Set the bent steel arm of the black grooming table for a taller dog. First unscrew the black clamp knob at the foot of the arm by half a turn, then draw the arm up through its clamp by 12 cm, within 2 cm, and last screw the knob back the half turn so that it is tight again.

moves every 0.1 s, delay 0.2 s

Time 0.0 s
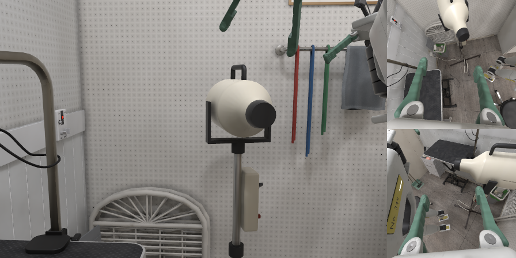C509 R610492520435560453441500581124e703484603 L530486433489573567590536476124e555478325

hold
L496506503e504500498
L489515507e506501497
L482526510e497507500
L476533513
L473537515
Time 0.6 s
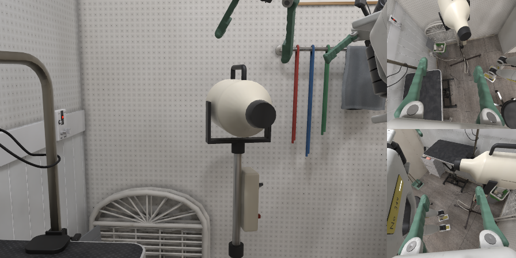C509 R610492520435560453441500581124e703484603 L527491435489573567590536476124e557478324

L473538515
L473538515
L473538515
L473538515
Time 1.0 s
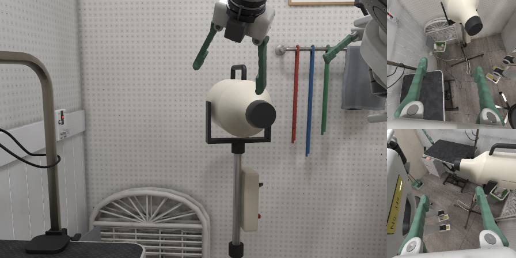C509 R609492520435560453441500581124e703484603 L516507441490573567590535476124e550483326

L472538515500498501492
L471538514498496504500
L471538514496493507481
L471537514494491509500
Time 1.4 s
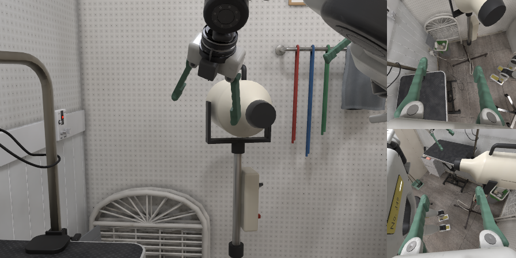C509 R609492520435560453441500581124e703484603 L504524448488573567590536477123e544485329

L470537514494490509488
L469538514494490510500
L469538514494490510485
L469537513493490510500
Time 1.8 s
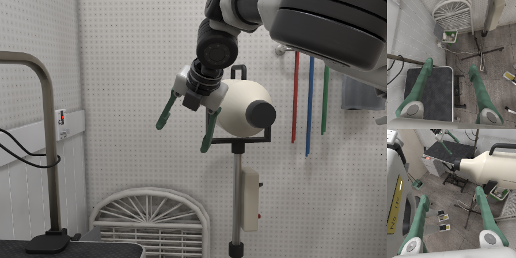C509 R610492520435560453441500581124e703484603 L491540454472576558588545484094e533486336

L469536513493489511483
L469536514493489511500
L469536514493489511482
L468536513493489511500e472532548
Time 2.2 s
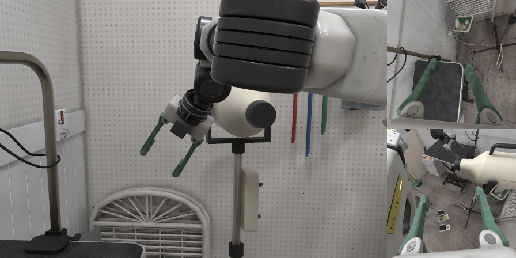C509 R610492520435560453441500581124e703484603 L478556460453576545582556492070e518493350

L467536513493488511482e475532551
L467534514493488512500
L468535514492488512482
L468534515492488512500
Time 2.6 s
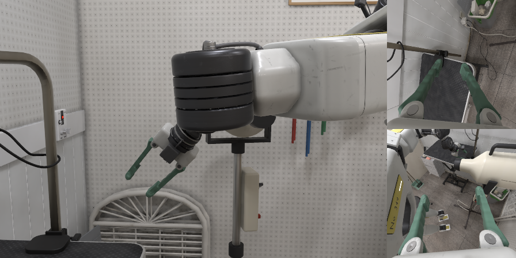C509 R609492520435560453441500581124e703483603 L464572465436571529574567498045e506507369

L467533515492488512500
L467533515492488512500
L467533515493488512500
L467533516493488512500e505527549
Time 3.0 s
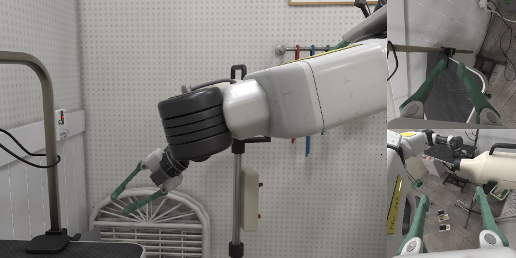C509 R609492520435560453441500581124e703483603 L450587472422561508562579500032e500521392

L468532516492488512500e506522550
L473526513493490510500e506514544
L479517510496493508500e505507533
L488510506498496505500e503503520
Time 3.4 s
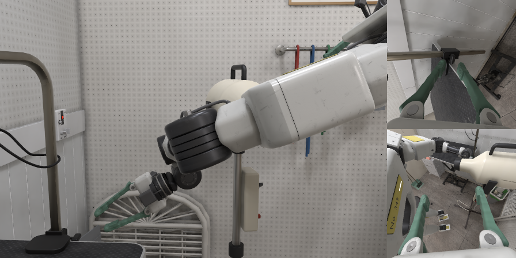C509 R609492520435560453441500581124e703483603 L436601478413547487548588500032e501533414

L495503502
L499500500
hold
hold
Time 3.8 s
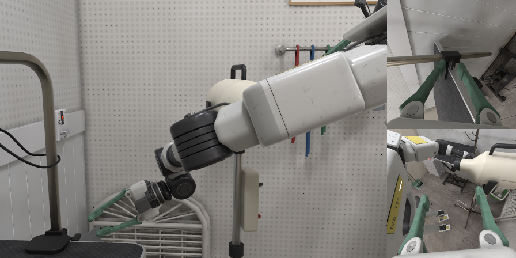C509 R610492520435560453441500581124e703483603 L431604480411541481542591500032e503535424

L493505499
L482512496
L477514495
L480510496500500500496
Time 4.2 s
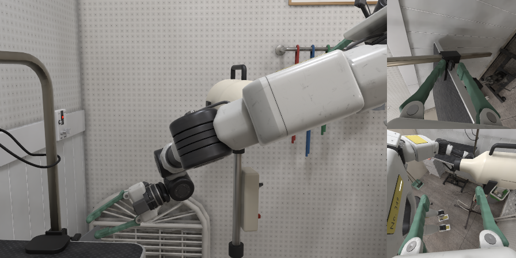C509 R610492520435560453441500581124e703484603 L429606480411541481542591500032e502534424

L487506498
L493504499
L496501500
hold
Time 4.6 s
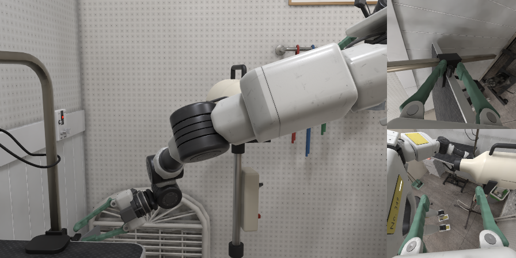C509 R609492520435560453441500581124e703484603 L421610478411541481542591500028e502531428

hold
L500500499500500500480
hold
hold
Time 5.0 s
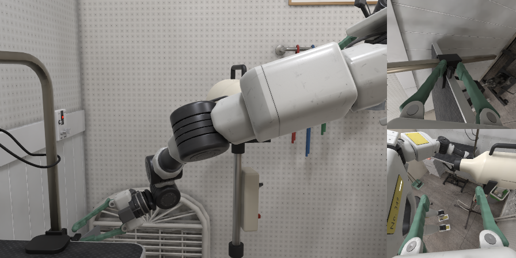C509 R609492520435560453441500581124e703484603 L421610478411541481542591500025e502531428

hold
hold
hold
L500499500506498500500
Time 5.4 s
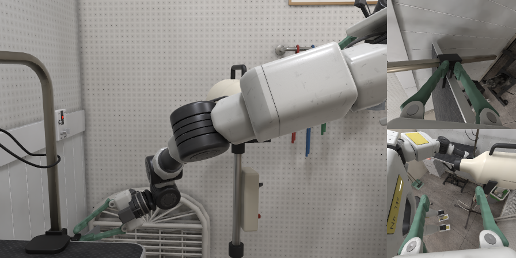C509 R609492520435560453441500581124e703484603 L421610478411541481542591500014e502531428

L500497500512495501500
L500496499515492502500
L500495499517491502500
L500495499517492503500
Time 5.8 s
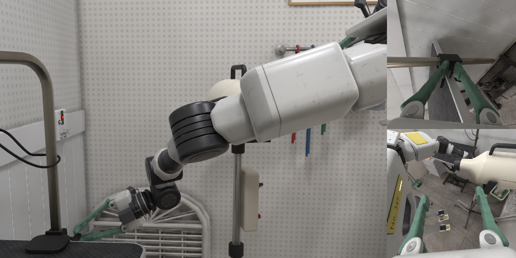C509 R609492520435560453441500581124e703484603 L420610478411541482539591512013e501531426

L500495498516492503504
L500495498515492503500
L500496498515492503500
L500496497516492503500
